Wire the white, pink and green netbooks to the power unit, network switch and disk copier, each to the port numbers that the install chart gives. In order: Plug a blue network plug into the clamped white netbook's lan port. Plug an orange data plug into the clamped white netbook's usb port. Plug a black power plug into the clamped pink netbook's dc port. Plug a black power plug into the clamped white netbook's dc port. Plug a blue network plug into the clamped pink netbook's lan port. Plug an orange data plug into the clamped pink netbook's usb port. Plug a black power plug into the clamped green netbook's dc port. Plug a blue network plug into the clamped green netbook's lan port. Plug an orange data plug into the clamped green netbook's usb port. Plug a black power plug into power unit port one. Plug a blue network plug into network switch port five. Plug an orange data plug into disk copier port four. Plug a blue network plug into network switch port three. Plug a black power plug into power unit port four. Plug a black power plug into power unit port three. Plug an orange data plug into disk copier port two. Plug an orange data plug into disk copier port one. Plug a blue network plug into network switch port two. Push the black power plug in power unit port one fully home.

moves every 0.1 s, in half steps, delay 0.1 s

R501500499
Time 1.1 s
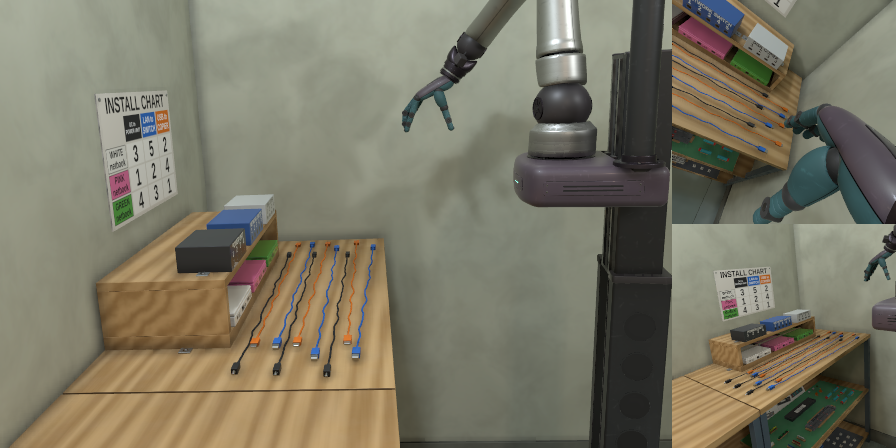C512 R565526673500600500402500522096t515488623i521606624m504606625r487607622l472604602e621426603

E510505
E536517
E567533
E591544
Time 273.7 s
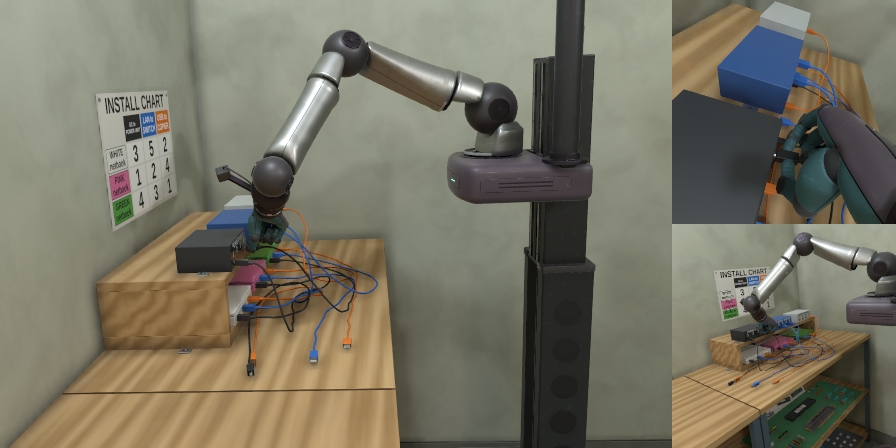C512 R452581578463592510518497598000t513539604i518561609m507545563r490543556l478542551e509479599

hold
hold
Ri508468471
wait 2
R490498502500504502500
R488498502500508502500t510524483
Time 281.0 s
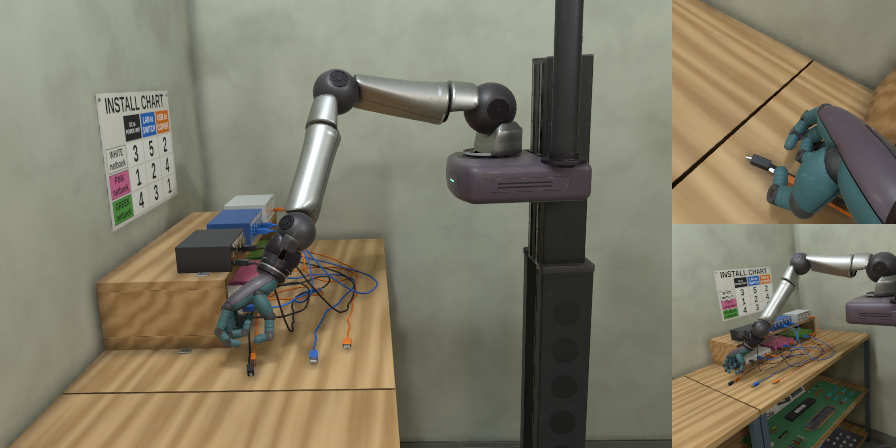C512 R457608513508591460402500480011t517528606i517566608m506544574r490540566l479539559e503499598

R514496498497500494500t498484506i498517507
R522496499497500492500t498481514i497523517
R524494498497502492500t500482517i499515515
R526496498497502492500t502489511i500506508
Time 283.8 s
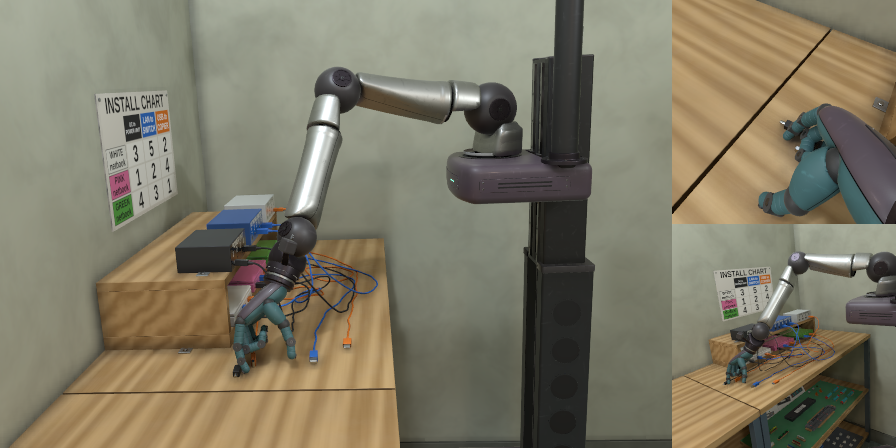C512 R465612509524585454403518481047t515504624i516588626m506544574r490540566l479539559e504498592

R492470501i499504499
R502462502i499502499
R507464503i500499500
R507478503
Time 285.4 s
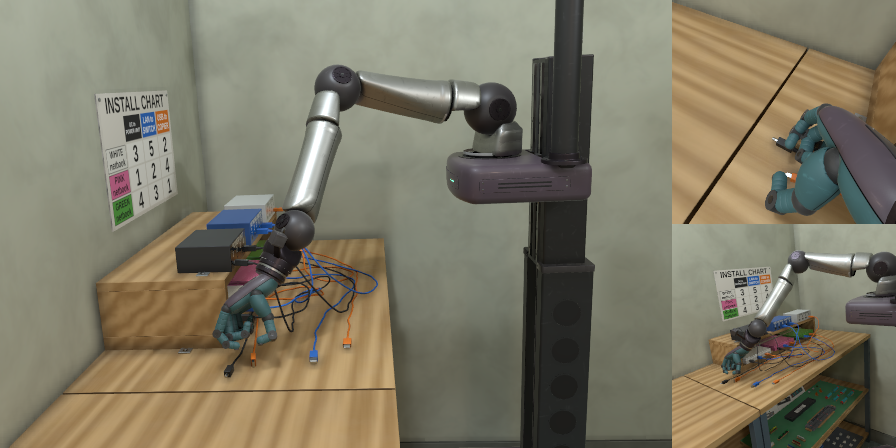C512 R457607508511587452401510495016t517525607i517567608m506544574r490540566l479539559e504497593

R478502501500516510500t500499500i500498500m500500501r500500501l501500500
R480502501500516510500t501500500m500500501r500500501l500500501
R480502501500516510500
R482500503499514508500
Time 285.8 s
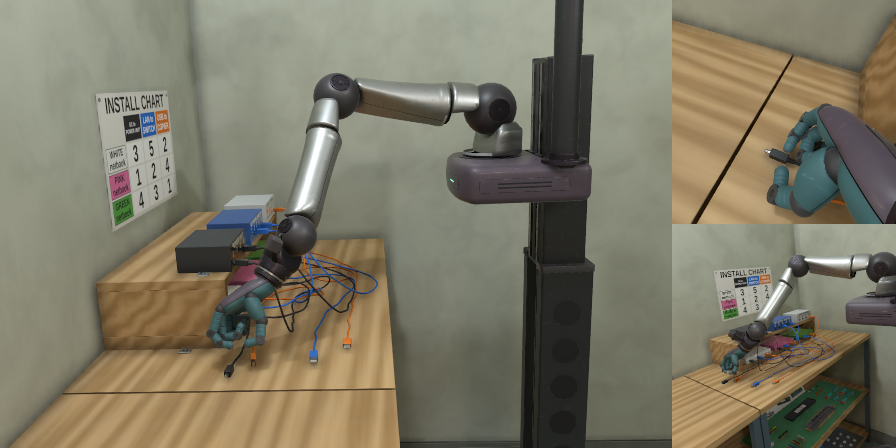C512 R453608508501587452400504505010t517528606i518564607m506544574r490540566l479539559e503501594

R486500502501512506500
R494500501501508504500
hold
hold
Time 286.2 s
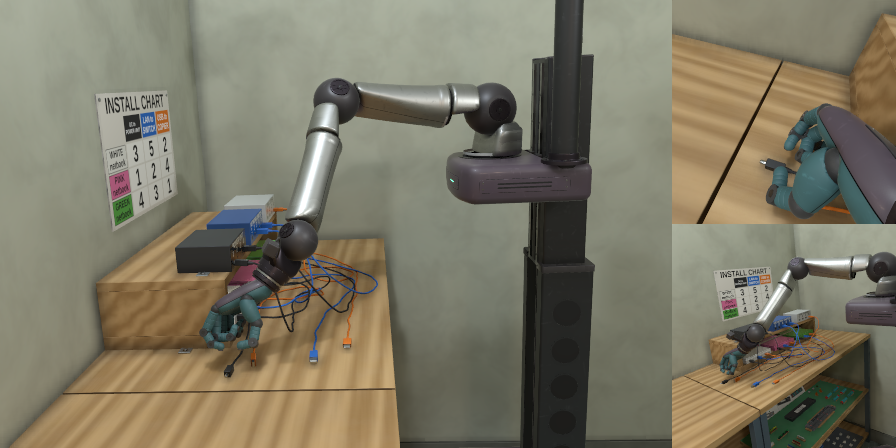C512 R449608508494587452401501512011t518528606i517565608m506544574r490540566l478539560e503504592

hold
R500508500500498500500
R498520498
R497534496
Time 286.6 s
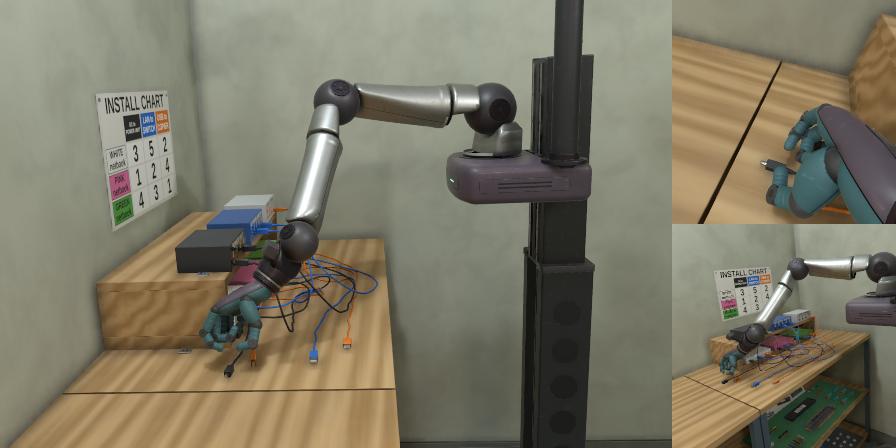C512 R449609508494587452401500513011t518528606i517565608m506544574r490540566l478539560e503504592

R497538496500498500500
R500536498
R500528500
R502522502
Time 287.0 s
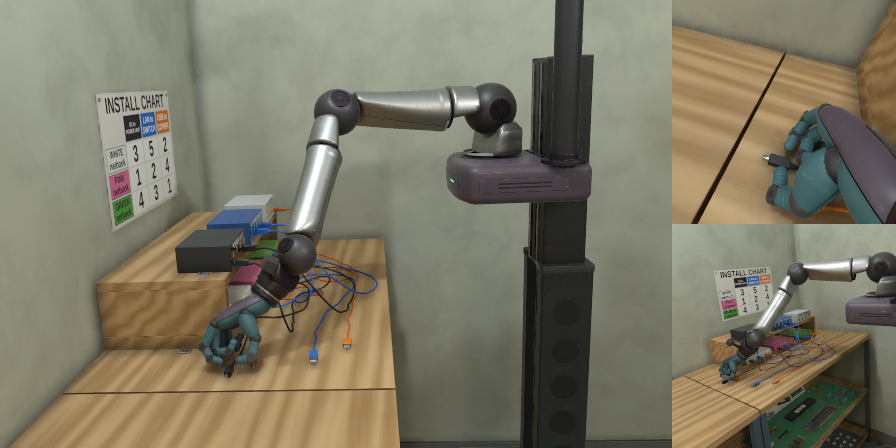C512 R449615507495588452401500511011t518528606i517565608m506544574r490540566l478539560e503509590

R502516502
R502510502
hold
hold
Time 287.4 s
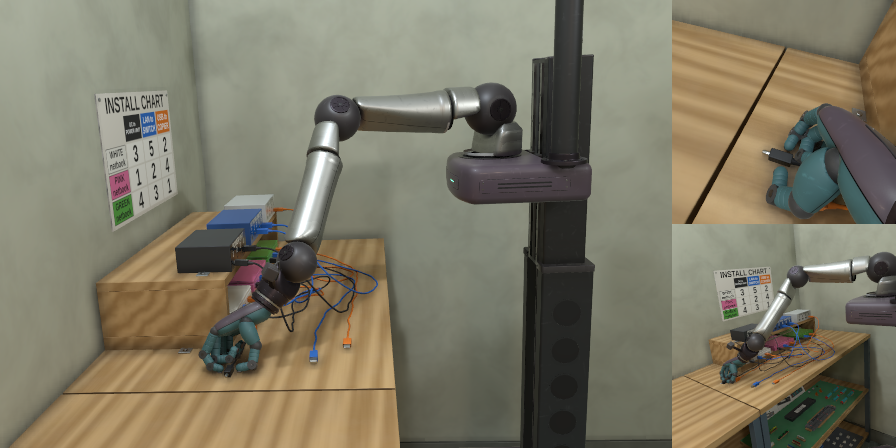C512 R449618507495588452401500511011t518528606i517565608m506544574r490540566l478539560e503512590

hold
Rt500505500i501495500
hold
Ri501495500
Ri500495500
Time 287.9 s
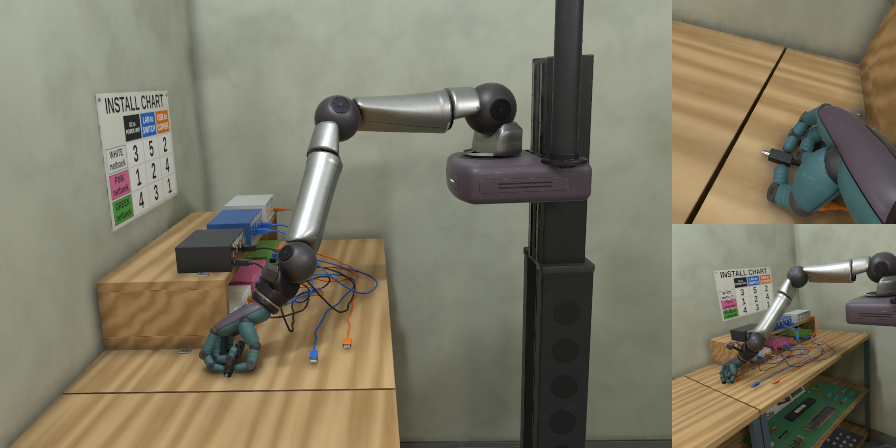C512 R448618507495588452401500512006t518531606i518562608m506544574r490540566l478539560e503513590

Rt499502500i500495500
Ri500495500
Rt500501499i500497498
Rt501509496i502491495m500500498r500500498l501500498
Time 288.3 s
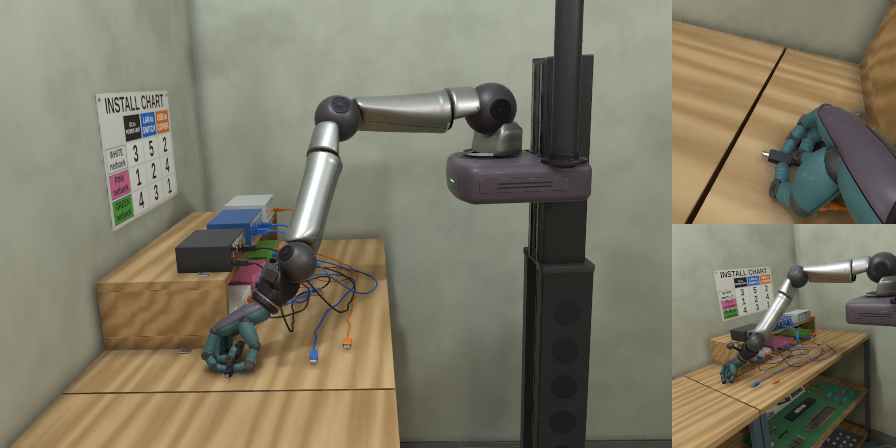C512 R448618507495588452401500512002t517533606i518557608m506543574r490540566l478539560e503512590

R502500502t502515492i503486491m500500497r500500497
Rt501510495i502490494m500500497l501500497
Rt501507497i501492496m500500497r500500497l501500497
Rm500500497r500500497
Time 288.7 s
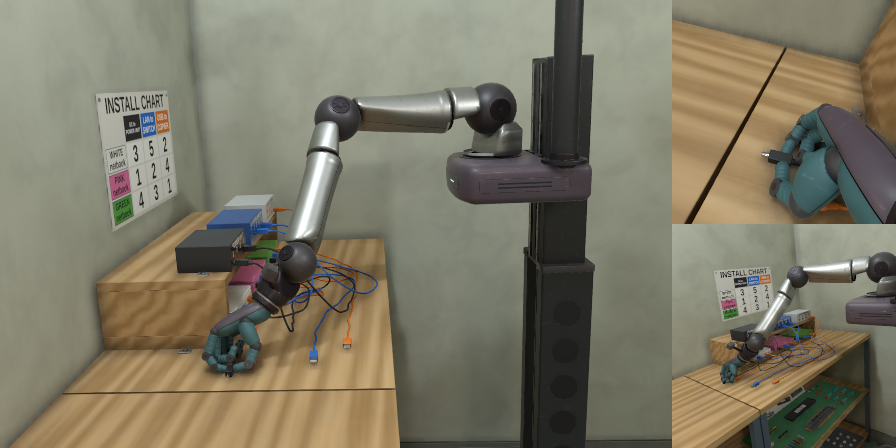C512 R449618507495588452401500512001t518534606i519557608m506544572r490540564l479539558e503513590

R502492502m500500497r500500497l501500498
R502480502t501509496i502490495m500500497r500500497l500500498
R505464503t501508496i502491495m500500497l500500498e498478512
R511448508500504502500i502492495m500500497r500501497l500500498e498462516
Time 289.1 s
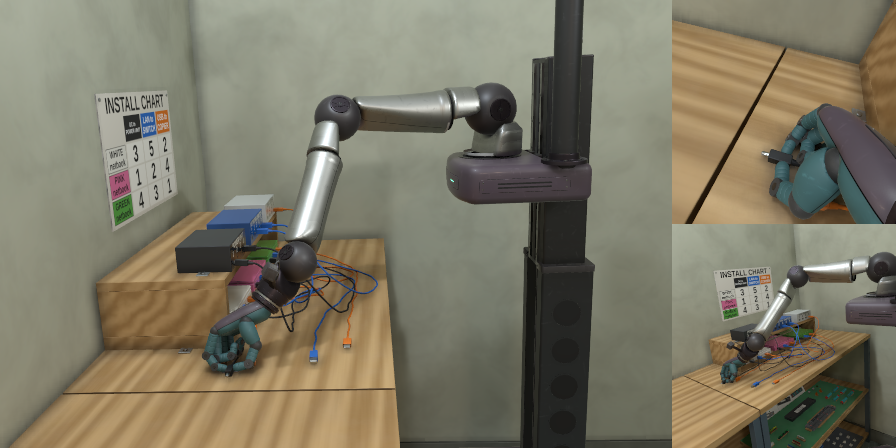C512 R449618507495588452401500511001t518534606i518557608m506544568r490540560l479539555e503512590

R527436520502510502500m500500497l500501498
R546428533505520503500r500501498
R564420547505528503500i501491495m500501498l500501499
R578412557507534505500t501510495i501490494r499501499l500501499
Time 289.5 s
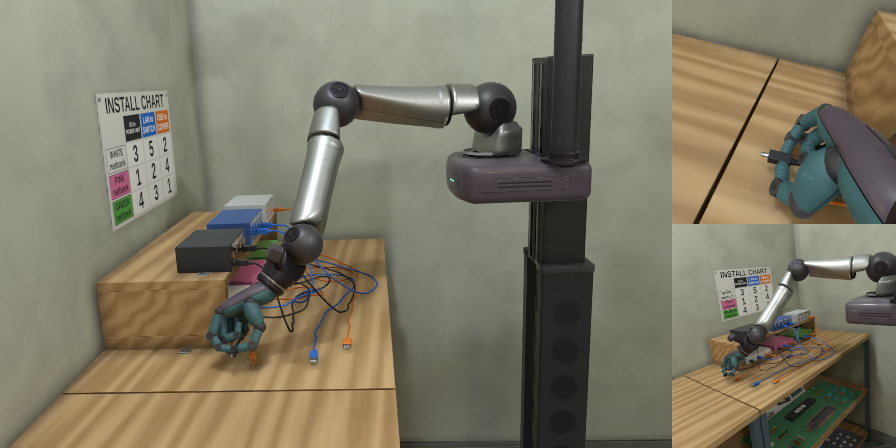C512 R452608510491588453401499516001t518534606i519557608m506544564r490541558l479540552e503503593

R579408565507540505500t501512494i502488493
R571412568509544505500t501513493i502486492r500501499l500501499
R559420568509546505500t501515491i503485490r500501499e519436503
R545430568509548505500t502517490i504484488
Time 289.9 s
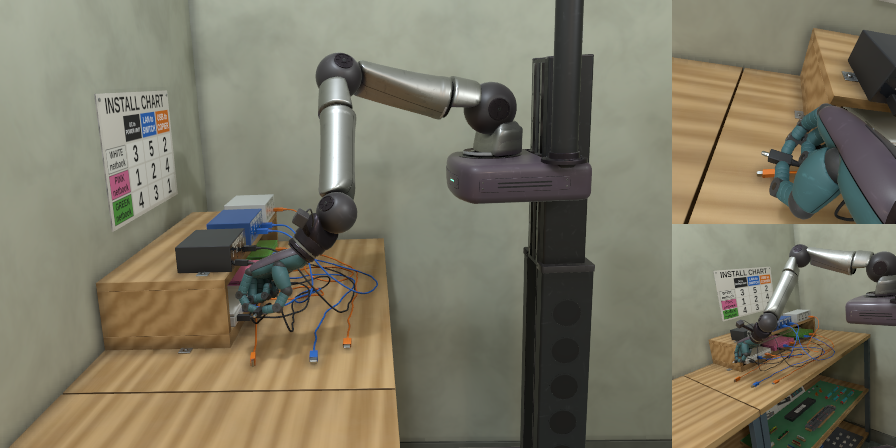C512 R463594520479589459407495537001t518534606i518557609m506545563r490542557l478541551e506489596

R537438567509548507500
R528442566511548506500
R524444565511548506500r500501500
R522446565511548504500
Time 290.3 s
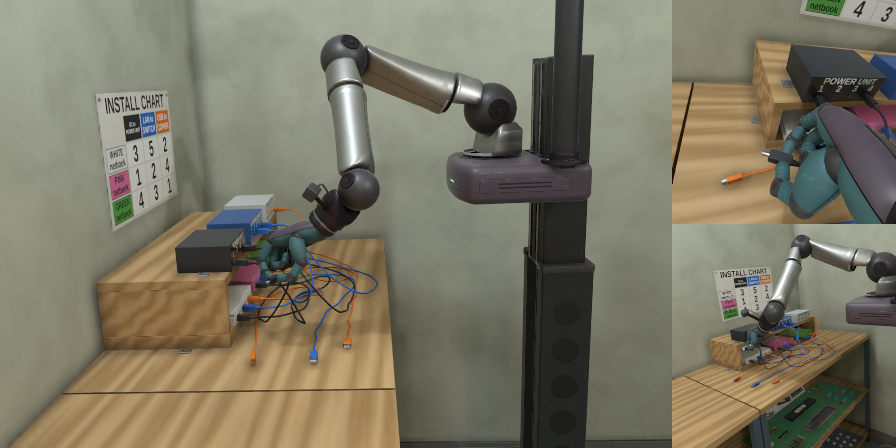C512 R469583532466590471421490560001t517534606i518557609m506545563r490542556l478542551e508481596

R518448566509550505500
R518452564509550505500
R513458561509548507500
R509468557509548507500e501502492
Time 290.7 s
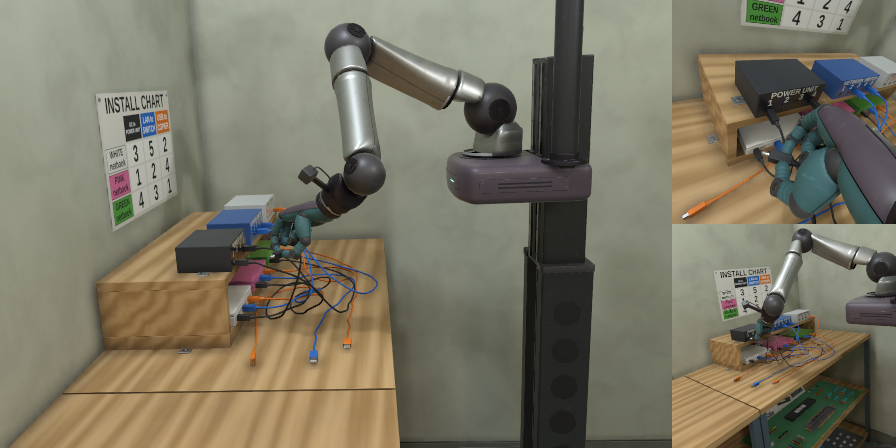C512 R472574543458590487441484579001t517534606i518557609m506545563r490543556l478542551e511475595

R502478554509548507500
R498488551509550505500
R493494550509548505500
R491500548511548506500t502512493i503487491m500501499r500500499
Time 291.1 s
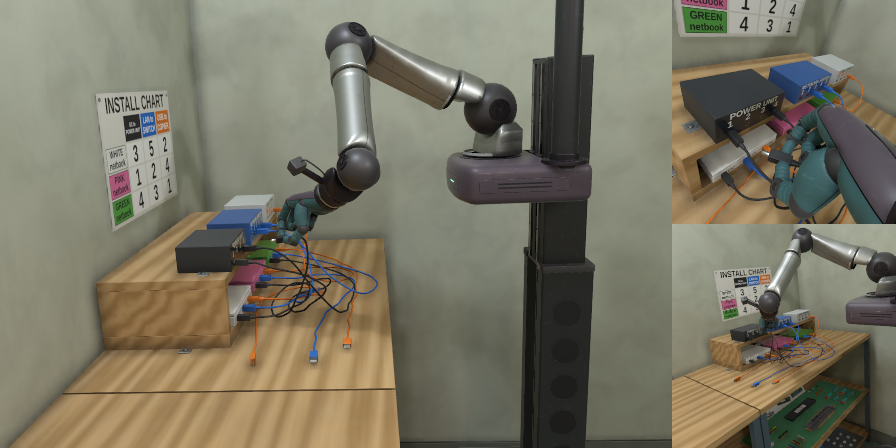C512 R472570553453588503466478591001t518534606i518557609m506545563r490543556l478542551e511476594

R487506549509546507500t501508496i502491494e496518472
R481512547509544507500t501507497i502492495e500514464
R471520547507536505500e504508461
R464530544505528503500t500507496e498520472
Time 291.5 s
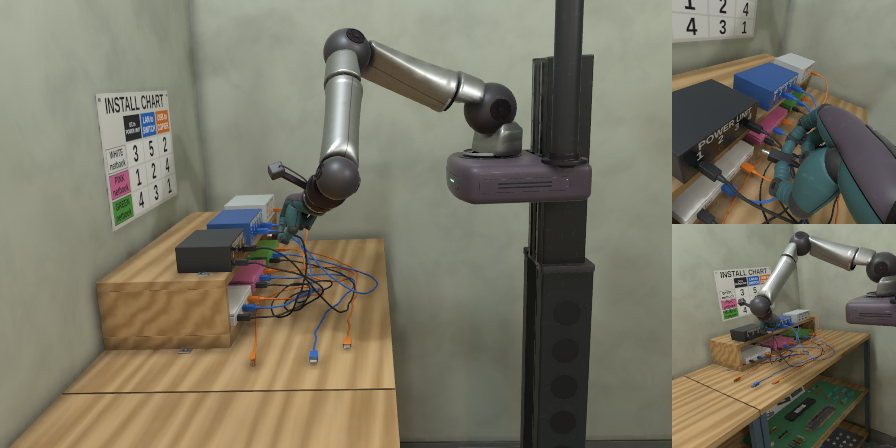C512 R470571561454586521492472596002t518534606i519556608m506546562r490543556l478542551e510479590

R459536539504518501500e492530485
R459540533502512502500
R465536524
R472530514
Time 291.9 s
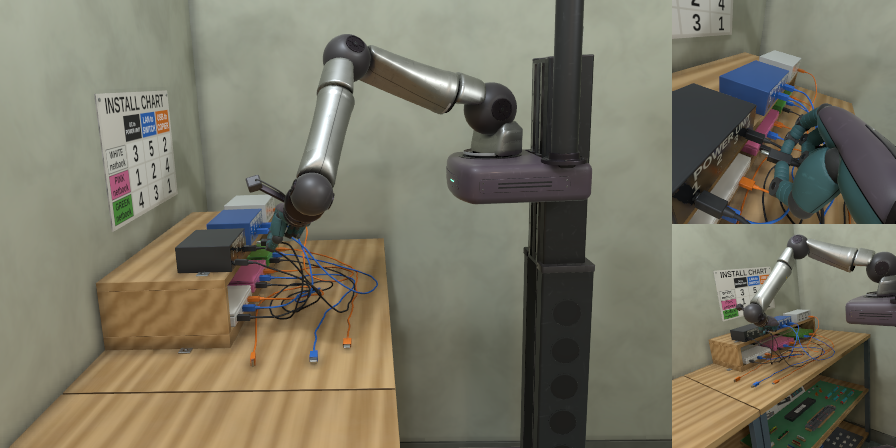C512 R463576568456585530506470595002t518534606i519556608m506546562r490543555l478542551e509483587

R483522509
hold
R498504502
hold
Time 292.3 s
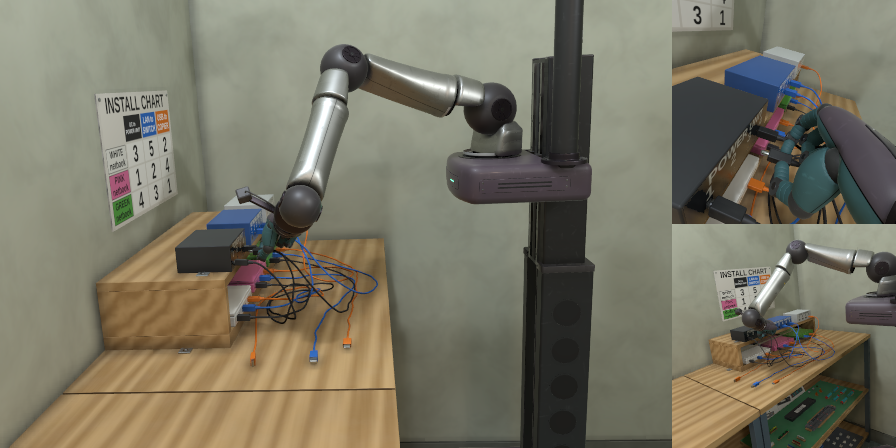C512 R459581570456584530507470595002t518534606i519556608m506546562r490543555l478542551e508487586

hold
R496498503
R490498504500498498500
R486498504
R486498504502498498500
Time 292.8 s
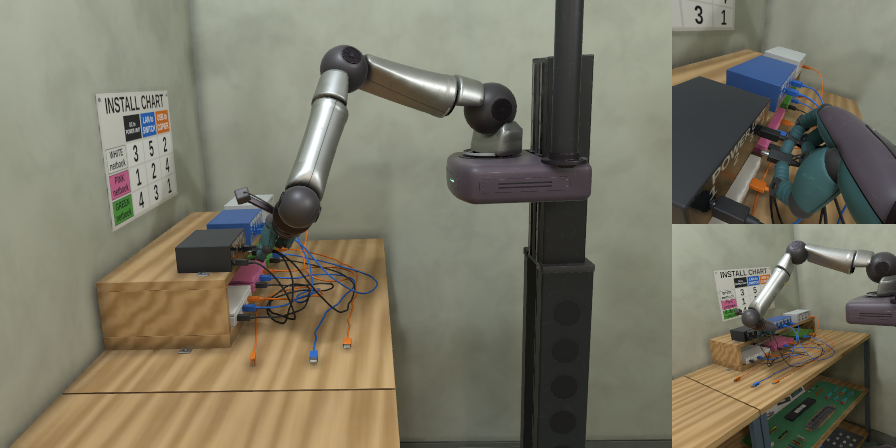C512 R458581570456585530506470595002t518534606i519556608m506546562r490543555l478542551e508487587

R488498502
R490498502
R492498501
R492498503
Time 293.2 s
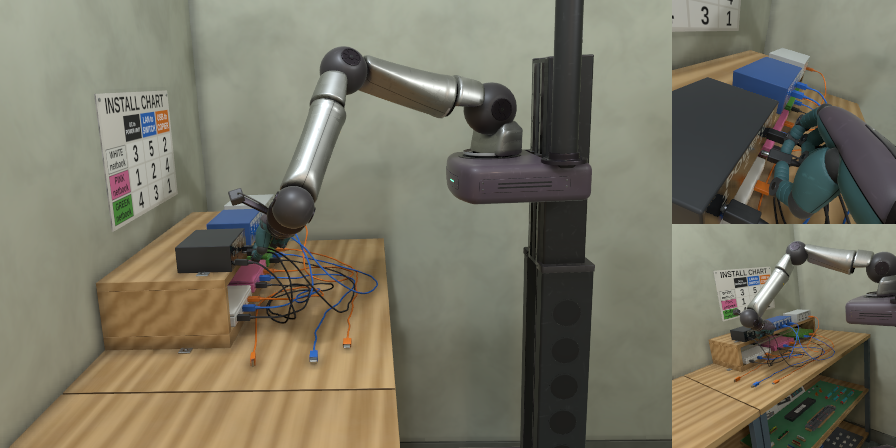C512 R456581570457585530505469595002t518534606i519556608m506546562r490543555l478542551e508488586

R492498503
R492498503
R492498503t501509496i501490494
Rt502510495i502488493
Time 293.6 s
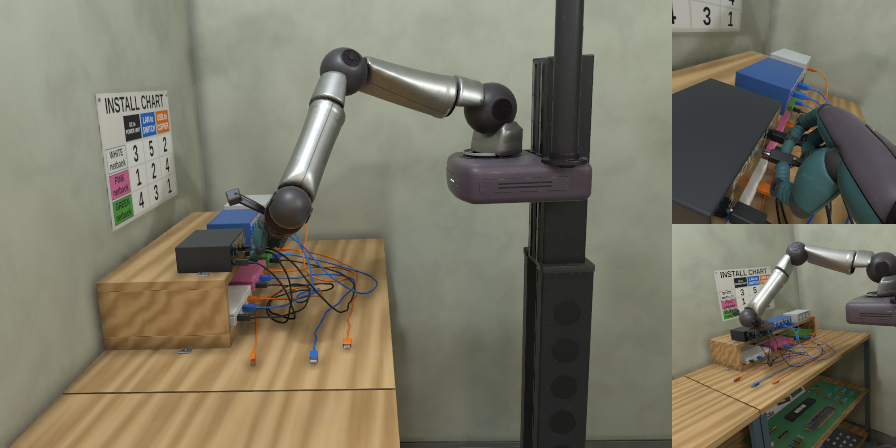C512 R455581570457585530505469595002t517534606i519557608m506546562r490543555l478542551e508488586

Ri502489493
hold
Rt502512494i503487492
Rt502514493i502486491
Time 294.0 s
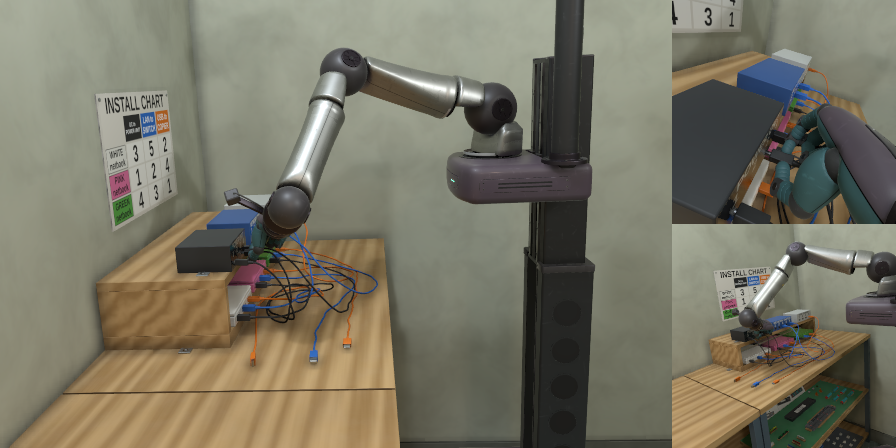C512 R454581570457585530505469595002t518534606i519557608m506546562r490543555l478542551e507489586

Rt503520488i504480485m500499501r500500501
R496498503500504500500t505529479i507473476l500500501
R492498501500506500500
R492498499500508500500t505530478i507472475
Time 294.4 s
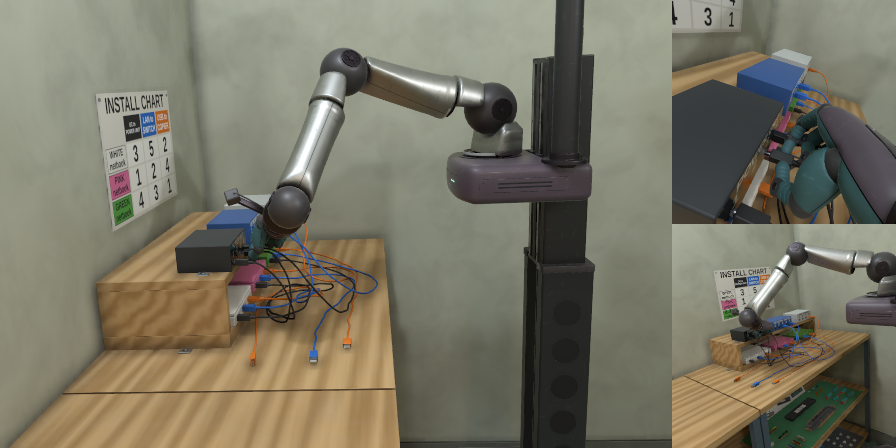C512 R454581570457585531506469595001t517534606i519557608m506545563r490543556l478542551e507489586

R490498502498508500500r500500499
R490498502498506500500l501500499
R488498502498506500500
R486498502500506502500
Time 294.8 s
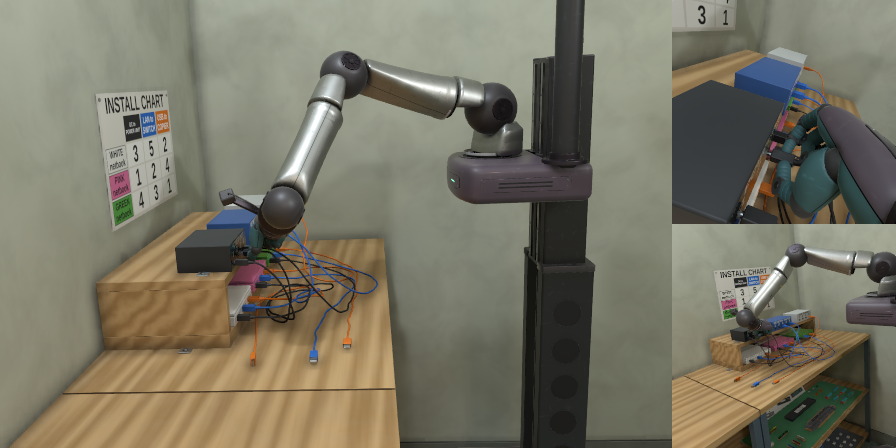C512 R453581570458585532510469595001t516536606i518558609m506545563r490543556l478542551e507490585

R484498500500508502500
R484498500500508502500t507527479i508469473
R484498500500506500500
R484496500500506500500
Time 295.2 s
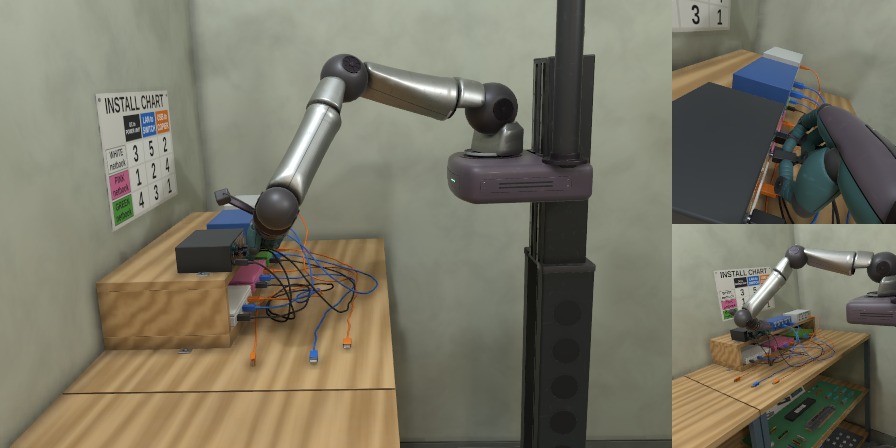C512 R452581570459585534514469594000t514538605i518560609m506545563r490543556l478542551e507492584

R484496500498506500500
hold
R488496502
Rt508525481i508468471
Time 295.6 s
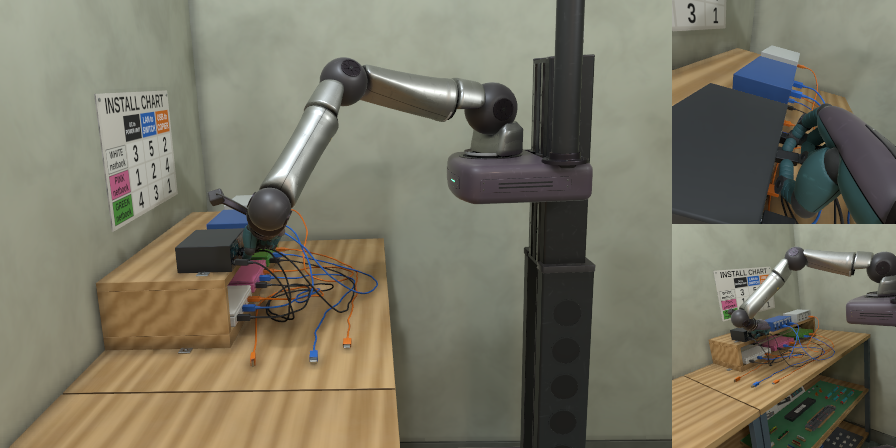C512 R451581570461585535517469593000t515538605i518560609m506545563r490543556l478542551e507494584

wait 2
R492496503
R490496502500502502500
R490496502500504502500
hold
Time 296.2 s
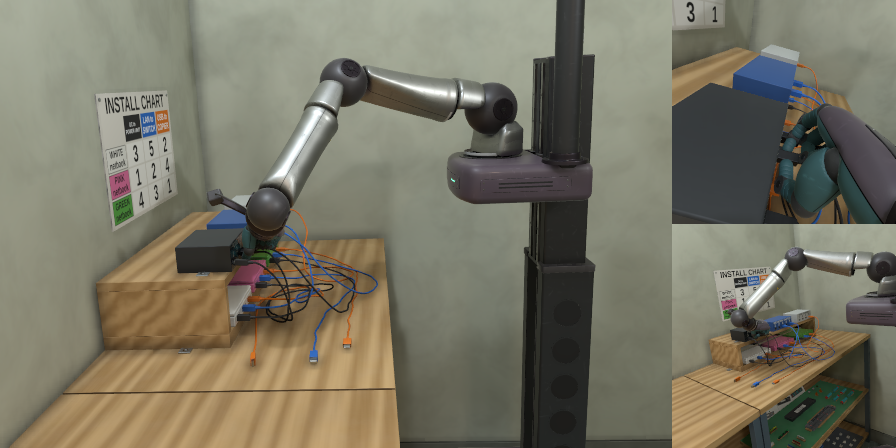C512 R451581570461585535518469593000t515538605i518560609m506545563r490543556l478542551e507494583

R490496502500504500500
R488494502500504500500
R488494502500504500500t509525482i509468471
R488494502500504500500
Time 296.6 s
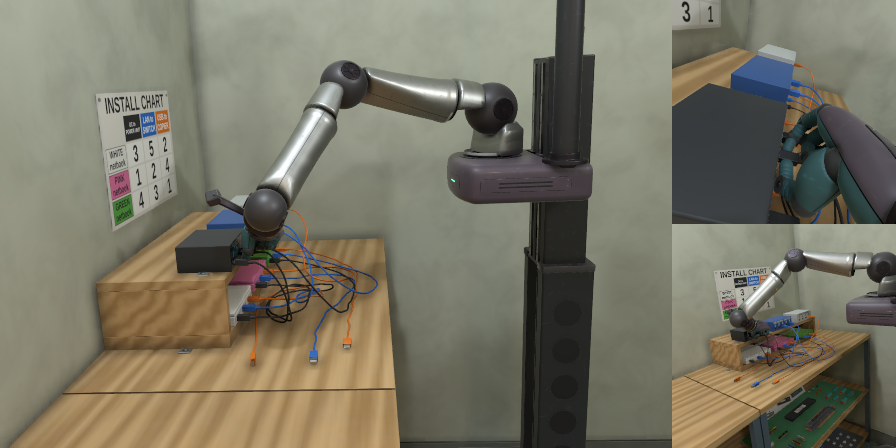C512 R451581570462585537520469593000t515538605i518560609m506545563r490543556l478542551e507495583

R488494502500504502500
R488494502500504502500
R486492502500504502500t507526479i508468473
hold
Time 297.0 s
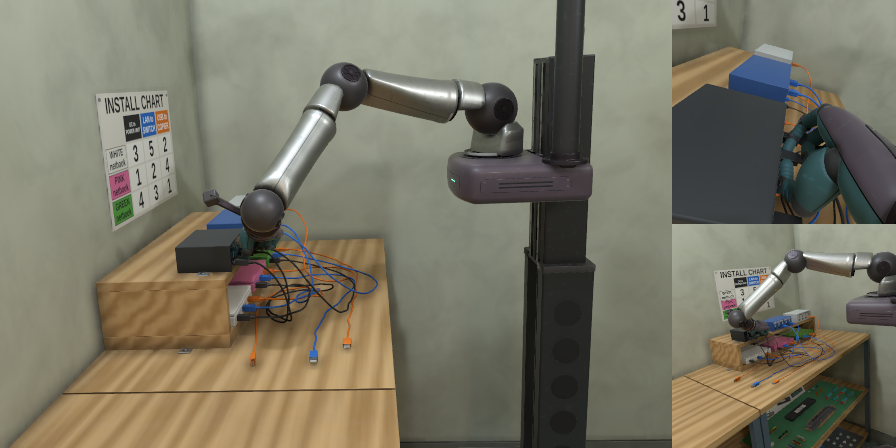C512 R451581569463585538523469592000t515538605i518560609m506545563r490543556l478542551e507496582

hold
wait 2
R496496503t505514491i504481489
R500498502500500500500t500499500i500499500
R502498502t500498500i500502500
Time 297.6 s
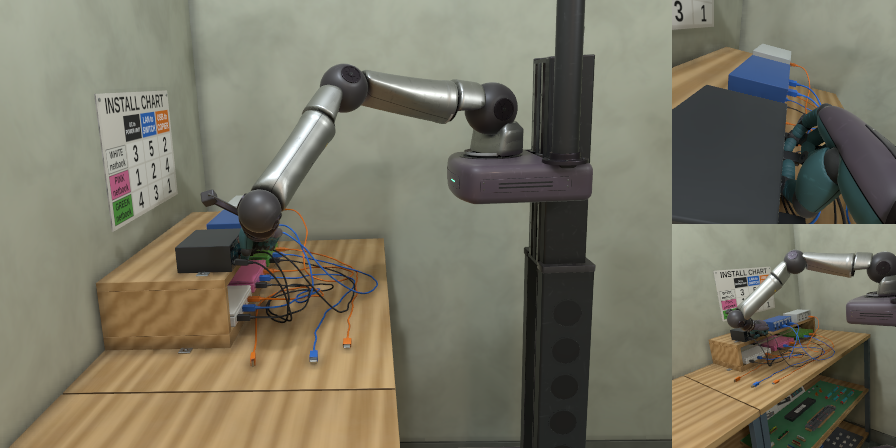C512 R450581569463585539524468592000t513539605i518560610m506545563r490543556l478542551e507497582

R502496502t500496500i500505500
R506486501t501493502i499506499m500499503r500499502l500499501
R510474500t503493501i499503498m500500506r500497503l500499503
R519460495500496500500t504496501i500500499m500500506r500498506l500498506
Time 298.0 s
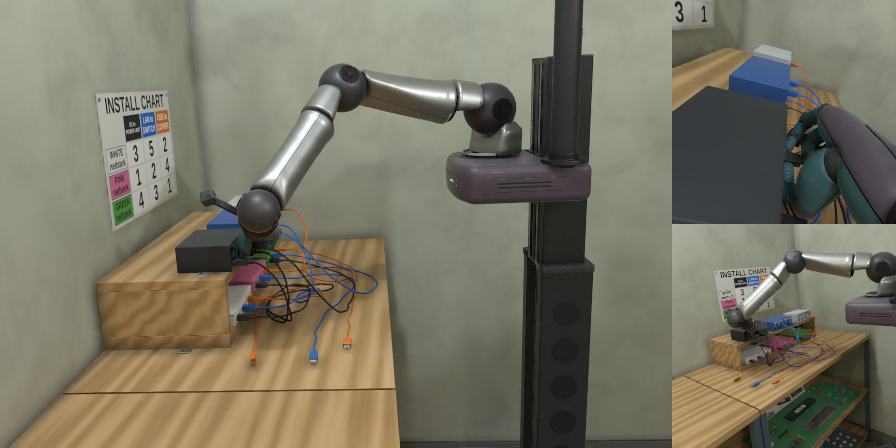C512 R450581570464585539524468592005t513534605i518565609m506544564r490543556l478541551e507496582

R532450487498492498500m500500506r500499504l500500504e514444498
R555442473498486498500m500499505l500499502e525422492
R571436465497480496500m500499504r500500502l500500502e531412491
R574442456497470494500t501500500i500499499m500500502
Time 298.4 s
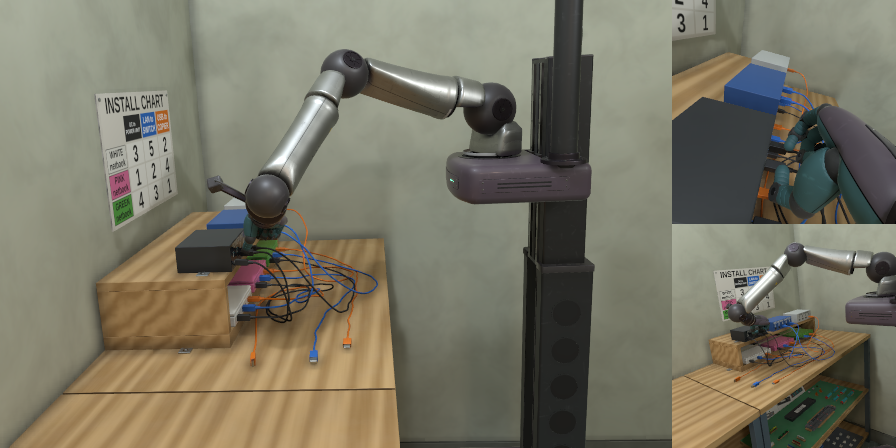C512 R454573567463585537520469593009t517530606i518565608m506544572r490541561l478540556e509488582

R564452454495460493500m500500501r500500502
R546472455495454493500r500500502l501500502
R530484457493452493500r500500502
R518496461495452493500r500500502
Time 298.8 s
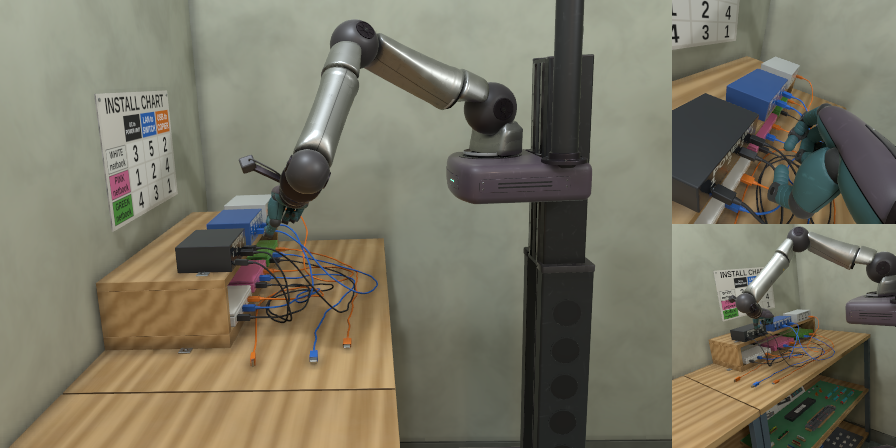C512 R465565559459587526500471596008t518530606i518564608m506543574r490540564l478540558e514474583

R511500464493452493500
R507506465495452493500
R505506465493452493500
R503508465493452493500
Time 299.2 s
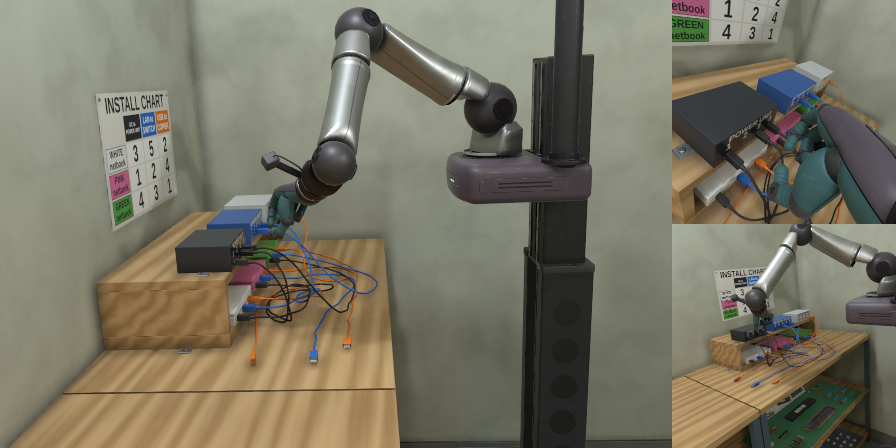C512 R467565552457590512472475593008t518530606i518564608m506543574r490540565l479540559e516469585

R503508465493452493500
R501508465495452493500
R503510465495452493500
R501510465493450493500
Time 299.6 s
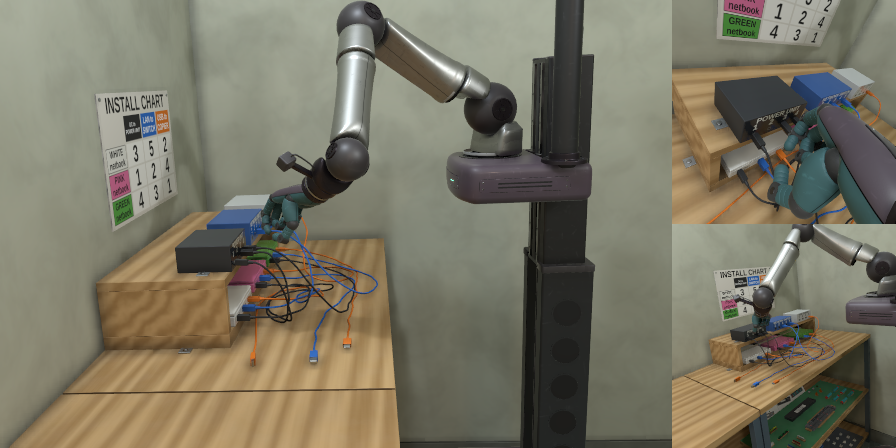C512 R467567545460592497446479582008t518530606i518564608m506543574r490540565l479540559e517466588

R501510465493450493500
R499510468493450493500
R501514465493452493500
R499518466493452493500
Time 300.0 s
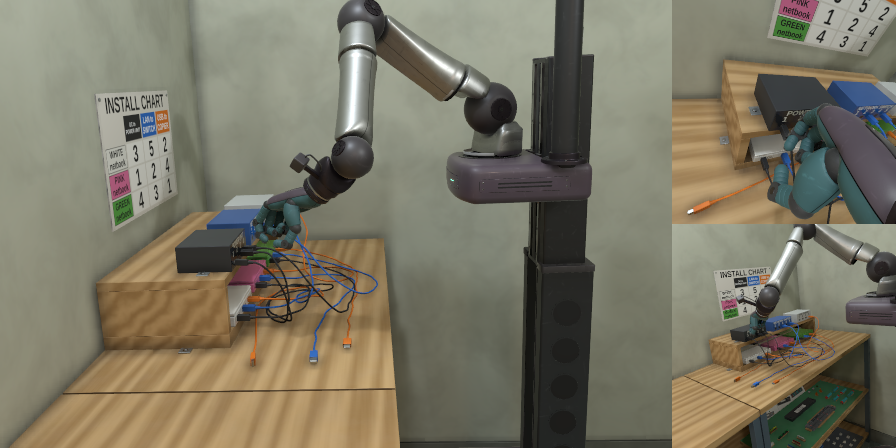C512 R467569538467593483424485563008t518530606i518564608m506543574r490540565l479540559e518464592

R499520466493452493500
R497524468495452493500e485516535
R495528468493452493500e483522535
R493536469493452493500e479530534
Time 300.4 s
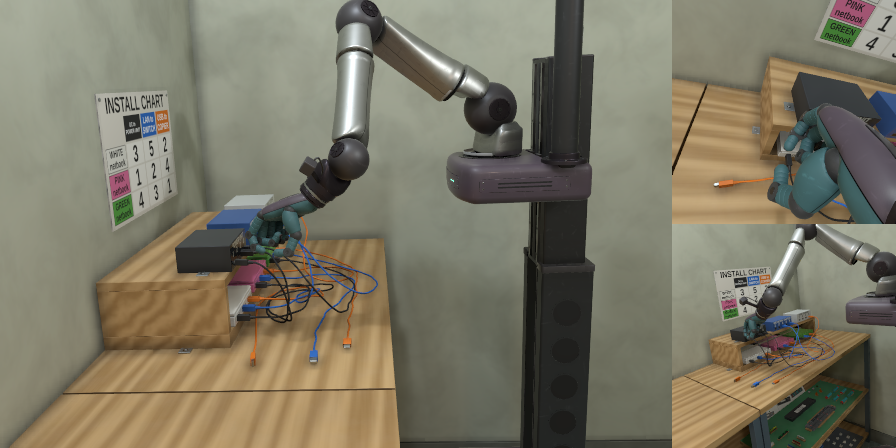C512 R467573532477593472409490540008t518530606i518564608m506543574r490540565l479540559e517464596

R489544469493452493500
R488562472493452493500
R482578474493452493500
R477600483493456493500
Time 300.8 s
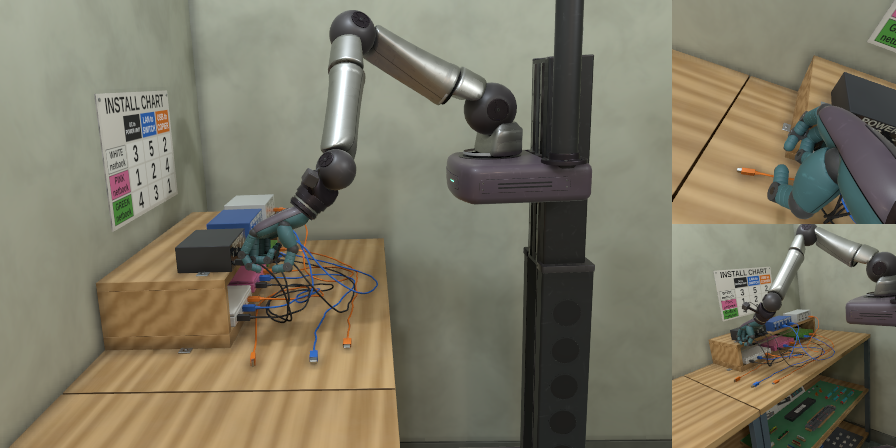C512 R466580526491593464401495514008t518530606i518564608m506543574r490540565l479540559e513470601

R474612490495462495500e455612525
R475610496495470495500
R479596497495476497500
R484570500496484499500
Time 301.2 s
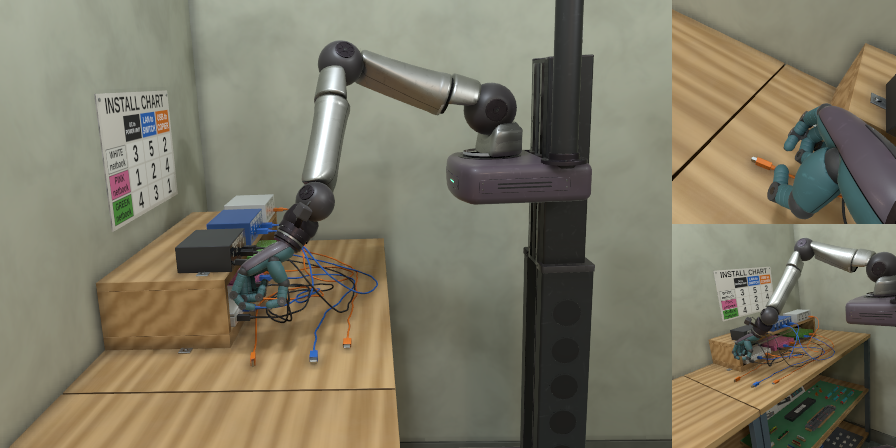C512 R462598522503592461401499490008t518530606i518564608m506543574r490540565l479540559e506486605

R490548502498490500500
R494526501498494500500
hold
hold
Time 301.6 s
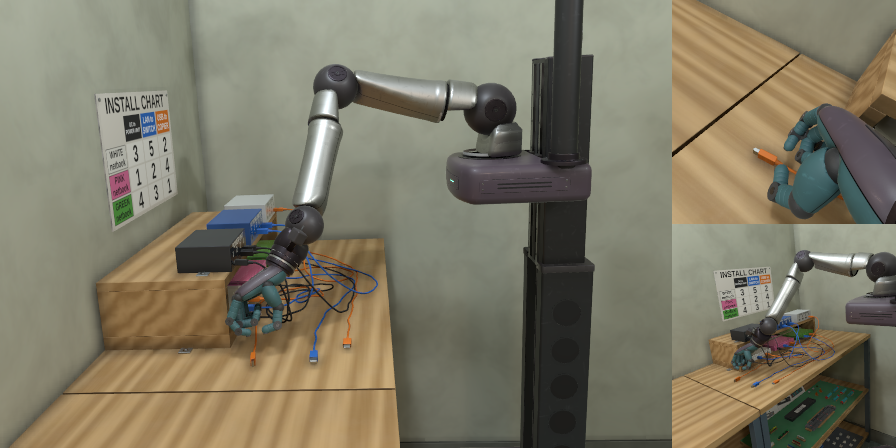C512 R460608522508591460402500482008t518530606i518564608m506543574r490540565l479540559e503496606

hold
R498504498498504500500t500505500i501495500
R493508493494508499500
R488514486492512499500
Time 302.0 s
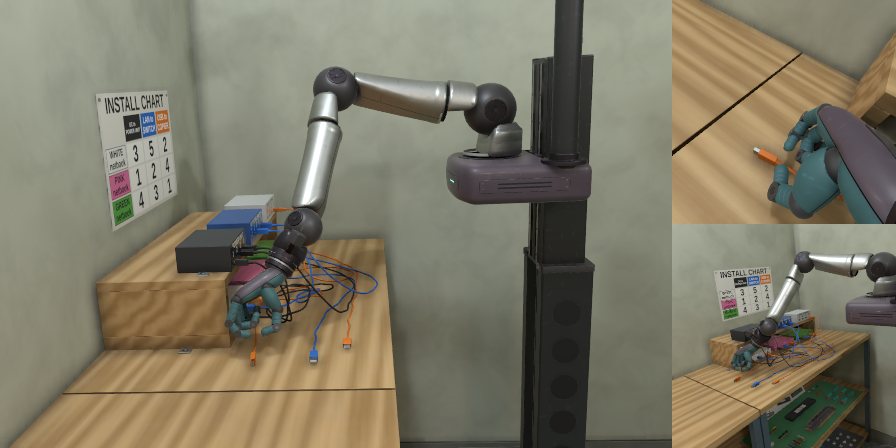C512 R460609522508591460402500482007t518531606i518563608m506543574r490540565l479540559e503498607

R485514484490514500500i500496500
R487516484490514500500
R490516487490512500500t500501500i500497500
R493516493t500502500
